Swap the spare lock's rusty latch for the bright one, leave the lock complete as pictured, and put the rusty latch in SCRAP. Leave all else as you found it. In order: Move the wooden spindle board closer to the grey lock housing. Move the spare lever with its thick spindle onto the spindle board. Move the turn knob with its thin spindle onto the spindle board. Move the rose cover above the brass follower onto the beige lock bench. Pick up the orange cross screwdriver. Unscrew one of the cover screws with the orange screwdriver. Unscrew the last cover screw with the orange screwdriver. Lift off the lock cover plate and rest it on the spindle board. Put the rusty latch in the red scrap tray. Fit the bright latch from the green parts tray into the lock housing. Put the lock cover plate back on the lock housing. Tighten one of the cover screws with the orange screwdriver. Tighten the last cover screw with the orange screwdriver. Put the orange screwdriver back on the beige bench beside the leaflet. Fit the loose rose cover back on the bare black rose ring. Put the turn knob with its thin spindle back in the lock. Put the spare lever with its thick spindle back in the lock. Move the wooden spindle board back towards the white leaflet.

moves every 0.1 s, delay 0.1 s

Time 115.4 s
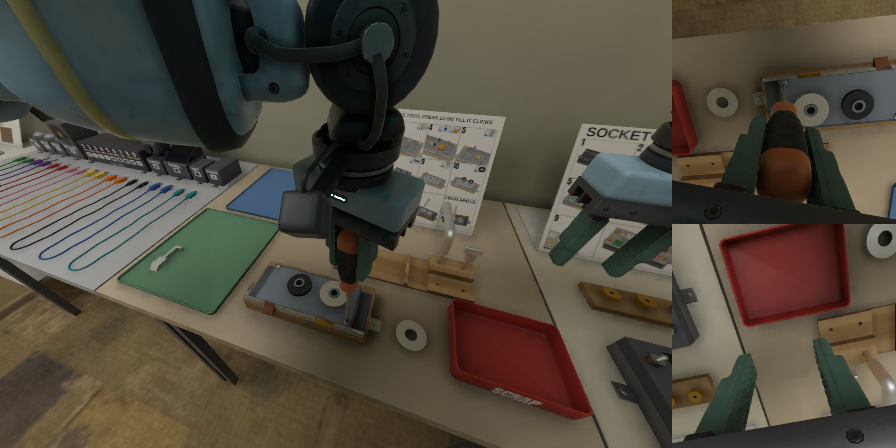C541 R576557297500600500404500529046e636534258 L503557295500600500417500556029e427504283

L500503500500445500500e503481488
L500503499500444500500
L500503499500444500500e506481487
L500503500500443500500
L501503500500443500500
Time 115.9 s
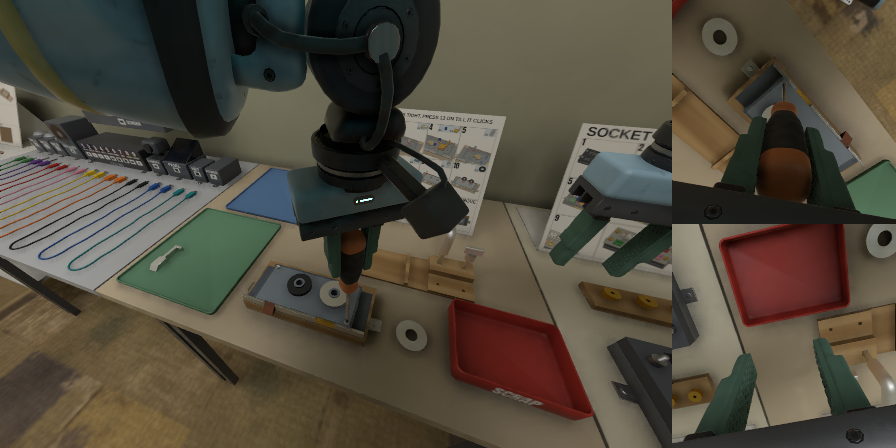C541 R576557297500600500404500529046e636534258 L503557295500600500409500459029e429495277

L501503500500443500500e509481485
L501503500500444500500
R500500500 L501503500500443499500e506488489
L501503500500443499500e502496495
L501503500500443499500e501499499
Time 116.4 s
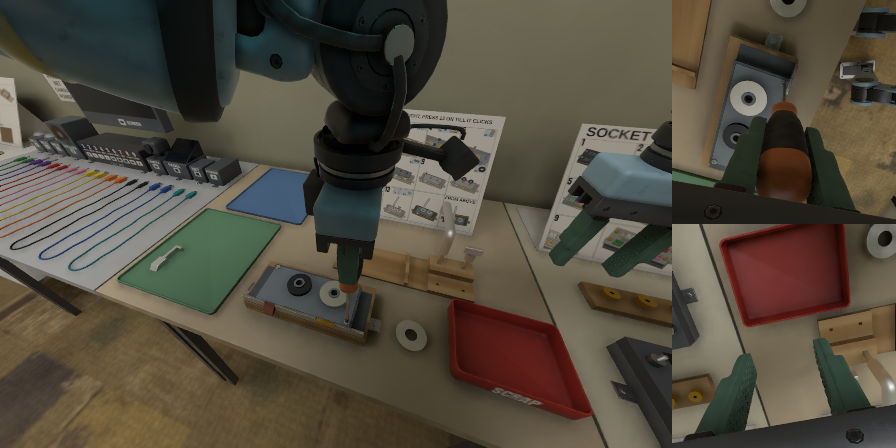C541 R576557297500600500404500529046e636534258 L504557295500600500491500400029e433486270

L501503500500444499500e500500500
L501503501500444499500e500501501
L501503501500443499500e499501501
L501503501500443499500e499501501
L501503501500443499500e499501501
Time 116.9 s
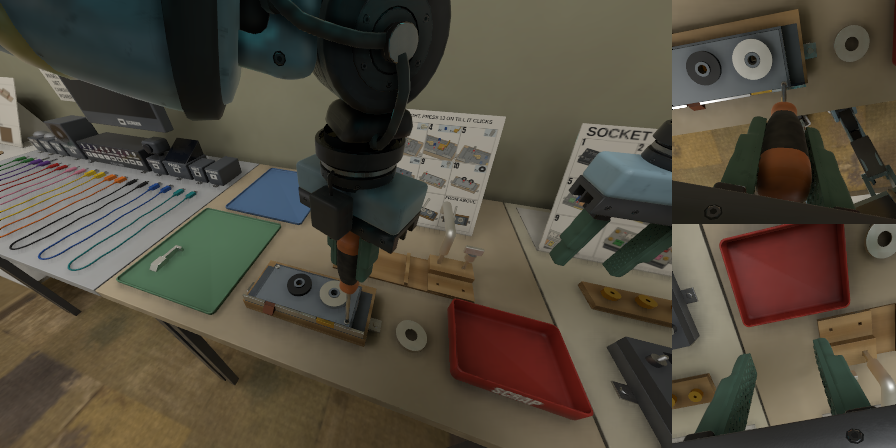C541 R576557297500600500404500529046e636534258 L504557295499600500582501443029e433486269

L501503501500443499500e499501500
L501503501500443499500e499500500
L501503501500447499500e499500500
L501503501501467499500
L501503501501488499500
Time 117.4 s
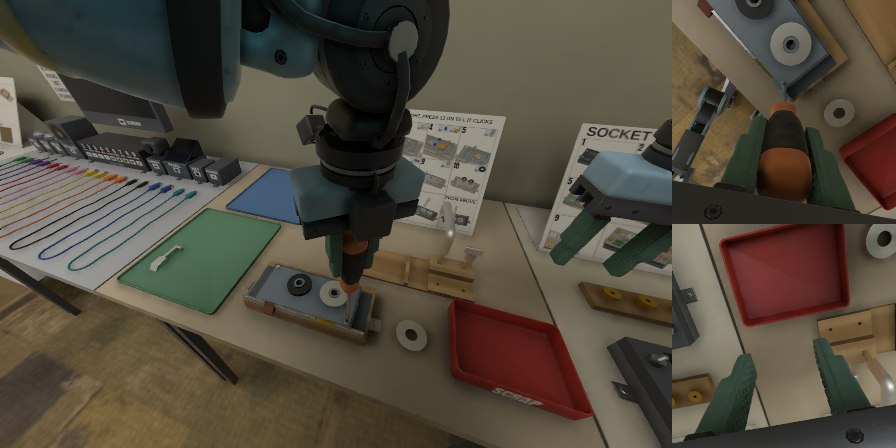C541 R576557297500600500404500529046e636534258 L504557295499600499592501539029e434486269

hold
hold
L500498500e495503503
L499495499501504499500e491508508
L499495499500524499500e485526522
